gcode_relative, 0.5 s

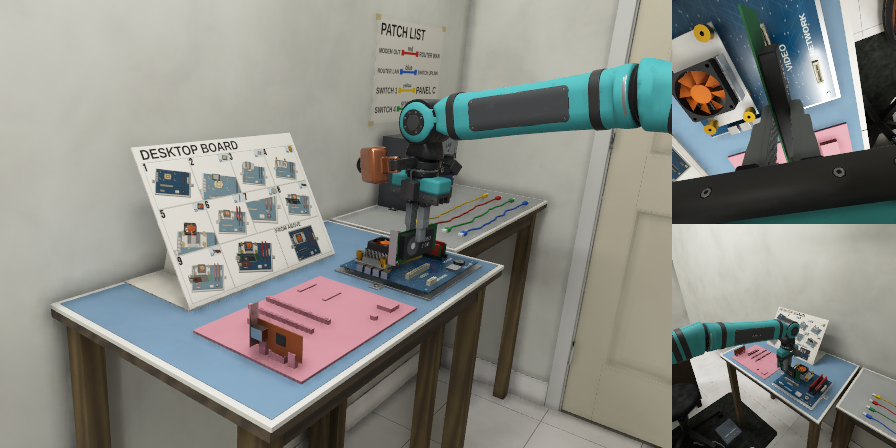R 800 -124 907, 0 0 -100, -99 15 0, 14. Base. Camera 332 849 1225, 54 -79 -28, -82 -57 6

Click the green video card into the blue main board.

G91 G1 X-2.3 Y-12.2 Z-11.7 A-0.2 B0.0 C2.9 S0.0
